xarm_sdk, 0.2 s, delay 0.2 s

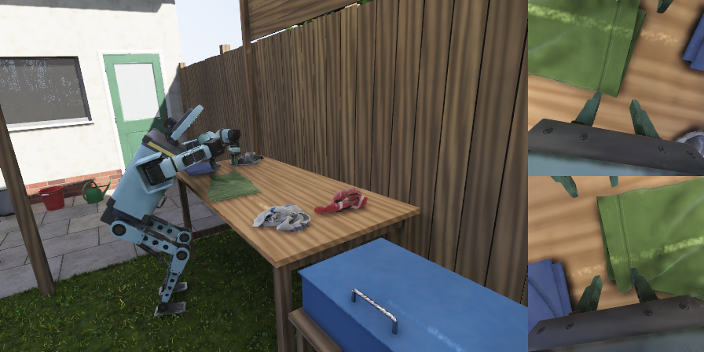R 397 146 275, 24 6 -97, 29 -96 1, 51. L 539 191 278, -8 -3 -100, -28 96 0, 51. Base. Camera 354 -1878 776, 18 94 -28, 98 -20 -6
right.set_servo_cartesian([396.9, 146.2, 275.0, 179.5, -14.4, 16.9])
right.set_gripper_position(394)
left.set_servo_cartesian([539.3, 191.2, 277.8, -179.8, -5.1, -163.6])
left.set_gripper_position(395)
base.move(0.0, 0.0, 0.0)

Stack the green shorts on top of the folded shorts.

right.set_servo_cartesian([399.6, 144.3, 238.2, 180.0, -9.4, 16.8])
right.set_gripper_position(432)
left.set_servo_cartesian([535.6, 180.4, 239.8, -179.9, -3.8, -163.2])
base.move(-0.1, 0.0, 0.0)
